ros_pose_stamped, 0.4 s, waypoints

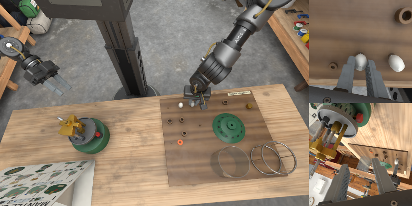R 407 -37 240, 35 71 -61, -87 0 -50, 38. L 294 503 54, 0 0 -100, 6 -100 0, 19. Base. Camera 651 413 735, -43 -13 -89, -17 98 -6
right_pose: {position: {x: 0.4066, y: -0.0374, z: 0.2401}, orientation: {x: -0.701, y: 0.561, z: 0.095, w: 0.431}}
right_gripper: {position: 0.0378}
left_pose: {position: {x: 0.2936, y: 0.5028, z: 0.0542}, orientation: {x: -1.000, y: -0.030, z: 0.002, w: 0.001}}
left_gripper: {position: 0.0191}
base: {forward: 0.0000, left: 0.0000, turn_left: 0.000}

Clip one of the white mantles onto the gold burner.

right_pose: {position: {x: 0.4065, y: -0.0373, z: 0.2402}, orientation: {x: -0.701, y: 0.561, z: 0.095, w: 0.431}}
left_pose: {position: {x: 0.2937, y: 0.5008, z: 0.0773}, orientation: {x: -1.000, y: -0.030, z: 0.001, w: 0.001}}
left_gripper: {position: 0.0000}
